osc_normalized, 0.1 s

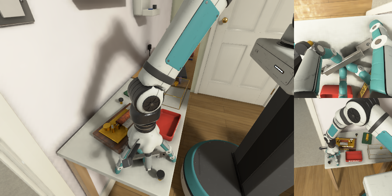R 516 355 12, 0 1 -100, 46 -89 -1, 17, tips 0 -17 132, 90 -29 145, 9 13 131, -9 13 132, -92 -29 144. Camera 447 606 443, 20 -78 -59, -96 -27 2

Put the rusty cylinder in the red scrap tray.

[0.000, 0.000, 0.000, 0.000, 0.000, 0.000, 0.68, 0.000, -0.001, 0.007, 0.007, 0.000, -0.007, -0.001, 0.005, 0.007, 0.001, 0.004, 0.007, -0.013, 0.000, -0.013]
